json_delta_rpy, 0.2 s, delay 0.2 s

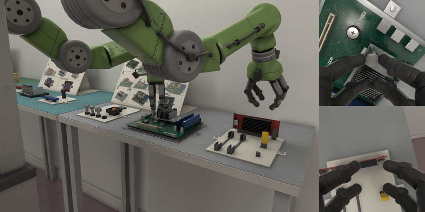R 569 -337 1020, 42 -7 -90, -17 -99 0, 30, tips 18 -23 147, 18 23 147, -18 23 147, -18 -23 147. L 521 46 958, 3 -6 -100, 86 51 0, 15, tips 19 15 147, 18 -16 147, -18 -8 144, -18 7 144. Base. Camera -232 -488 1192, 79 56 -25, 58 -82 1

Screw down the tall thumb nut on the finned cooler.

{"right": {"grip": 0.24}, "left": {"position": {"x": -7.3, "y": 1.1, "z": -0.1}, "rotation": {"roll": 0.1, "pitch": -0.1, "yaw": -25.3}, "grip": 0.01}}
